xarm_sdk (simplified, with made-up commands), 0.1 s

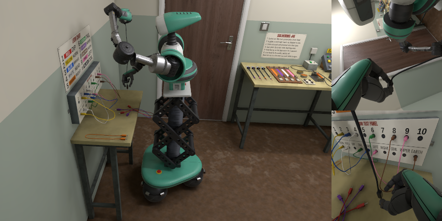R 348 -85 928, -5 63 -77, 100 8 0, 11, tips 15 29 124, 16 65 125, 7 44 74, -10 40 66, -21 39 60. L 351 -119 1385, 28 -82 -51, 94 33 -1, 1, tips 16 -35 124, 16 -57 126, 7 -45 62, -10 -43 56, -22 -42 51. Base. Camera 35 1625 1768, 1 -85 -52, -100 -3 4
right.set_servo_cartesian([347.8, -84.6, 927.8, 179.8, -39.4, 94.6])
right.set_gripper_position(93)
right.move_thumb(15.1, 28.9, 124.1)
right.move_index(15.7, 65.1, 124.9)
right.move_middle(6.6, 43.8, 74.0)
right.move_ring(-10.2, 40.1, 65.8)
right.move_little(-21.1, 38.8, 59.5)
left.set_servo_cartesian([351.2, -119.2, 1384.7, -178.8, 59.5, 110.3])
left.set_gripper_position(8)
left.move_thumb(15.7, -35.1, 123.9)
left.move_index(16.4, -57.0, 125.6)
left.move_middle(6.7, -44.9, 62.5)
left.move_ring(-10.4, -43.1, 55.7)
left.move_little(-21.9, -42.0, 50.9)
base.move(0.0, 0.0, 0.0)

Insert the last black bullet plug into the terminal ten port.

right.set_servo_cartesian([347.0, -76.9, 927.7, 180.0, -39.1, 93.9])
right.set_gripper_position(92)
right.move_thumb(15.0, 28.7, 124.1)
right.move_index(15.6, 64.9, 124.9)
right.move_middle(6.6, 43.2, 73.7)
right.move_ring(-10.3, 40.3, 65.3)
right.move_little(-20.7, 38.7, 59.6)
left.set_servo_cartesian([351.3, -119.1, 1384.8, -178.8, 59.5, 110.3])
left.set_gripper_position(0)
left.move_thumb(16.5, -46.2, 120.5)
left.move_index(18.1, -45.7, 121.1)
left.move_middle(6.7, -44.7, 63.1)
left.move_ring(-10.6, -43.4, 55.4)
left.move_little(-21.5, -41.9, 50.9)
